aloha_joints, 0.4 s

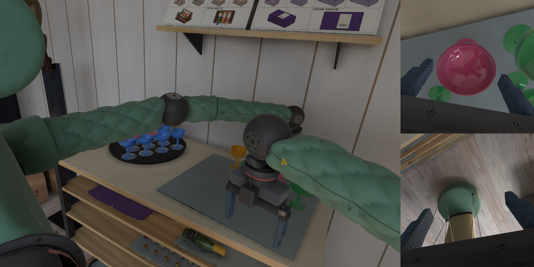R joints 96 59 -79 141 -76 98 -97, 482 -207 234, 0 0 -100, 0 -100 0, 110. L joints 95 3 -104 39 103 -85 18, 1055 -18 119, 0 0 -100, -29 -96 0, 100. Torso joints 644. Base. Camera 81 -407 611, 68 63 -37, 69 -72 6
[1.655, 0.055, -1.817, 0.675, 1.805, -1.479, 0.306, 0.91, 1.669, 1.032, -1.373, 2.464, -1.326, 1.709, -1.688, 1.00, 0.644, 0.000, 0.000, 0.000]

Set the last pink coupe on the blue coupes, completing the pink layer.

[1.633, 0.055, -1.812, 0.672, 1.791, -1.463, 0.309, 0.84, 1.669, 1.032, -1.372, 2.465, -1.326, 1.709, -1.687, 1.00, 0.644, 0.000, 0.000, 0.000]
